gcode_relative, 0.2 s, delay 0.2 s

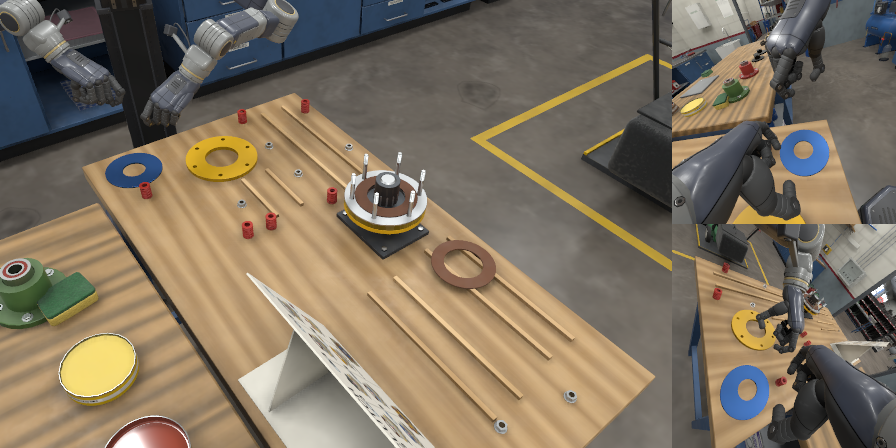R 488 -109 182, 6 -1 -100, 51 86 2, 30, tips 16 16 107, 16 78 107, 6 43 74, -10 40 66, -22 39 59. L 499 18 128, -28 -22 -94, -58 82 -2, 30, tips 16 -16 107, 16 -79 108, 6 -44 75, -10 -40 66, -21 -39 60. Base. Camera 1703 -28 896, -66 28 -70, 36 93 4

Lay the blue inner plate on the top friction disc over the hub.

T1 G91 G1 X2.4 Y-3.4 Z-24.6 A-1.2 B-3.4 C7.1 S29.9
T2 G91 G1 X2.1 Y-10.0 Z-15.6 A0.5 B-0.1 C-6.6 S30.4
